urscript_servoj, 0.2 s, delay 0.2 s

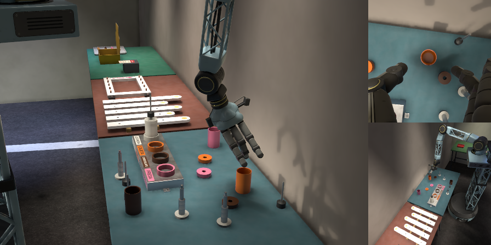R joints 25 75 18 107 -152 28 -131, 695 -103 966, 39 -9 -92, -18 -98 2, 93, tips 0 -60 176, 30 118 163, 0 57 178, -30 117 164. Torso joints 935. Camera -91 -1154 1576, 44 81 -37, 88 -48 1
servoj([0.4343, 1.3144, 0.3074, 1.8697, -2.6604, 0.4948, -2.2842])
rq_move(99)
set_thumb([0.000, -0.060, 0.176])
set_index([0.030, 0.118, 0.163])
set_middle([0.000, 0.057, 0.178])
set_ring([-0.030, 0.117, 0.164])
set_torso([0.935])

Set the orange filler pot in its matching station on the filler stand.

servoj([0.4376, 1.3256, 0.3086, 1.8591, -2.6684, 0.4951, -2.2826])
rq_move(104)
set_thumb([0.000, -0.057, 0.176])
set_index([0.030, 0.124, 0.156])
set_middle([0.000, 0.054, 0.178])
set_ring([-0.030, 0.125, 0.157])
